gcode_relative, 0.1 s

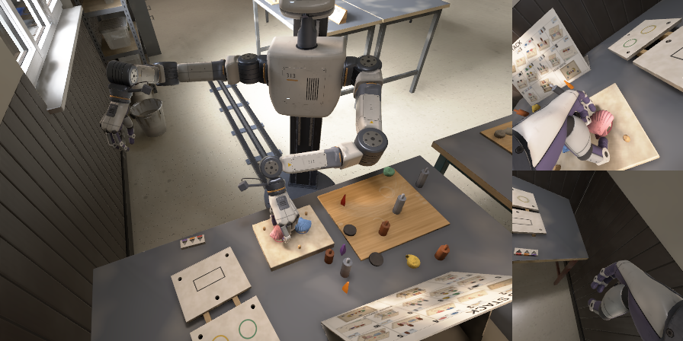R 540 -530 278, 0 0 -100, 98 -21 0, 18, tips 15 30 124, 24 63 125, 7 64 125, -10 41 66, -22 39 60. L 642 -11 41, 11 -4 -99, -80 -60 -7, 35, tips 15 -12 111, 15 -81 113, 6 -44 73, -10 -41 63, -22 -39 59. Base. Camera 1165 98 878, -67 -21 -71, -22 97 -8

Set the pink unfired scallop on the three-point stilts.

T1 G91 G1 X0.0 Y0.0 Z0.0 A0.0 B0.0 C0.0 S18.1
T2 G91 G1 X0.0 Y0.0 Z0.0 A1.0 B-0.2 C-0.5 S36.0
T2 M100 (index) 0.0 -1.7 0.2
